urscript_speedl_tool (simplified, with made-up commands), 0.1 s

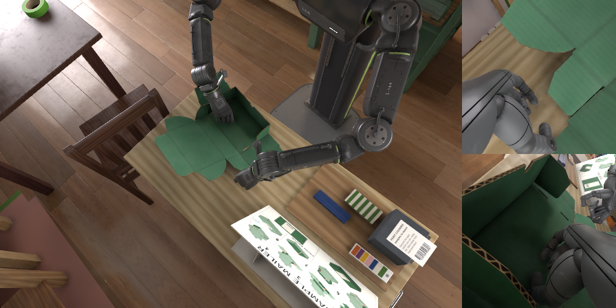R -136 1075 601, -4 100 -3, 56 -1 -83, 9, tips 14 24 87, 15 55 87, 6 37 61, -8 34 54, -18 33 49. L -54 1059 359, 11 93 34, 89 -25 39, 17, tips 14 -18 91, 14 -60 91, 5 -36 62, -8 -34 56, -18 -33 50. Base. Camera 1071, -10 92 38, 99 11 0

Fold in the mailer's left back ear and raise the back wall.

right: speedl(in_tool([0.000, 0.000, 0.000, 0.00, 0.00, 0.00]), a=5)
right: rq_move(199)
right: set_thumb([0.000, 0.000, 0.000])
right: set_index([0.000, 0.000, 0.000])
right: set_middle([0.000, 0.000, 0.000])
right: set_ring([0.000, 0.000, 0.000])
right: set_little([0.000, 0.000, 0.000])
left: speedl(in_tool([0.000, 0.000, 0.000, 0.00, 0.00, 0.00]), a=5)
left: rq_move(199)
left: set_thumb([0.000, 0.000, 0.000])
left: set_index([0.000, 0.000, 0.000])
left: set_middle([0.000, 0.000, 0.000])
left: set_ring([0.000, 0.000, 0.000])
left: set_little([0.000, 0.000, 0.000])
set_base([0.000, 0.000, 0.00])
